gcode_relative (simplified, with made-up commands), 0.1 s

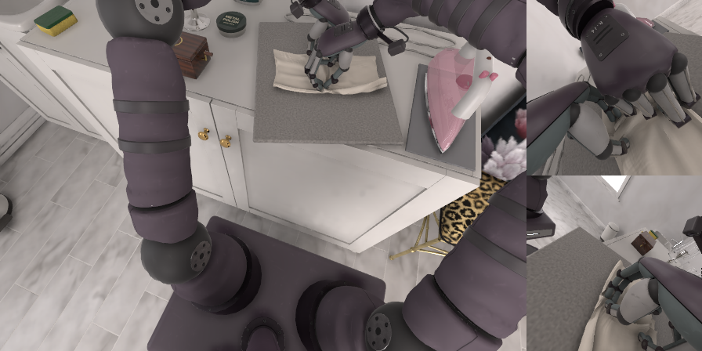R 555 60 888, -1 4 -100, -29 96 4, 0, tips 15 37 138, 24 52 140, 6 51 140, -9 32 69, -23 31 61. L 647 85 890, 1 -1 -100, -27 96 -2, 38, tips 15 -11 139, 23 -65 140, 6 -64 139, -9 -32 69, -23 -32 62. Camera 30 24 1357, 43 17 -89, 36 -93 0

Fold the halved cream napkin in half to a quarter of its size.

T1 G91 G1 X0.0 Y-0.1 Z0.0 A0.0 B0.0 C0.0 S6.0
T2 G91 G1 X0.0 Y-0.1 Z0.0 A0.0 B0.0 C0.0 S0.0
T2 M100 (thumb) 0.2 -3.1 -1.2
T2 M100 (index) -0.3 1.5 0.0
T2 M100 (middle) -1.0 1.3 -0.3
T2 M100 (ring) 0.0 -0.3 -1.1
